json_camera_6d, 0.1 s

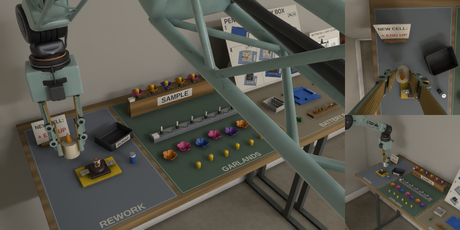R -286 79 872, 1 84 54, 93 -20 31, 42. Camera 613, 1 -84 -55
{"arm": {"position": [-0.286, 0.079, 0.872], "rotation": [-0.369, -0.498, 0.785, 0.930, -0.203, 0.308], "gripper": 0.042}}

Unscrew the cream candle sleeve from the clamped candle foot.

{"arm": {"position": [-0.288, 0.098, 0.885], "rotation": [-0.369, -0.514, 0.774, 0.929, -0.195, 0.314], "gripper": 0.030}}
